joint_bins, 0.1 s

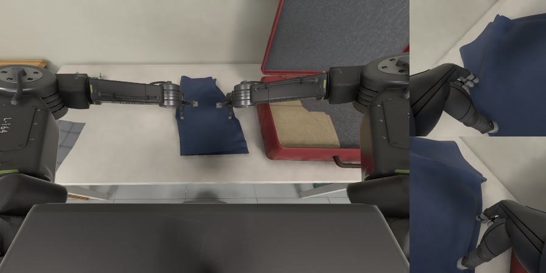R joints 93 34 -119 105 43 -56 90, 550 -108 809, 0 0 -100, 100 5 0, 74, tips 13 -4 105, 17 81 107, 3 83 105, -11 84 102, -23 81 89. L joints 88 34 -112 104 42 -64 92, 549 102 809, 0 0 -100, -100 -4 0, 75, tips 13 4 104, 18 -83 105, 3 -83 105, -10 -84 102, -23 -83 88. Torso joints 659. Base. Head 0 60. Camera 121 0 1312, 50 0 -87, 0 -100 0

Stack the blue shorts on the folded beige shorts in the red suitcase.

125 127 129 126 125 127 130 234 128 128 128 128 128 128 128 128 128 128 128 128 128 128 128 125 128 127 127 124 130 128 236 128 128 128 128 128 128 128 128 128 128 128 128 128 128 128 128 128 128 128 128 128
